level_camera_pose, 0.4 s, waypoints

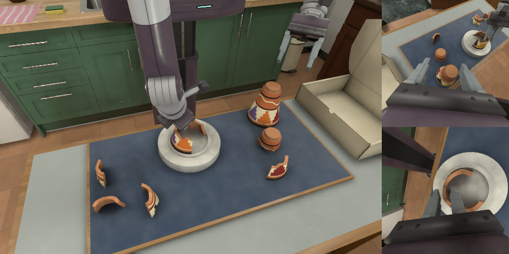R -27 467 463, 10 89 45, 70 26 -66, 26. L 298 327 575, -33 69 -64, -89 -1 45, 70. Camera 561, 1 72 69, 100 -1 0
R493617366510589545570526434026 L574582394467569436411499545070

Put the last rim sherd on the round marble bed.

R500604360517590540568519429029
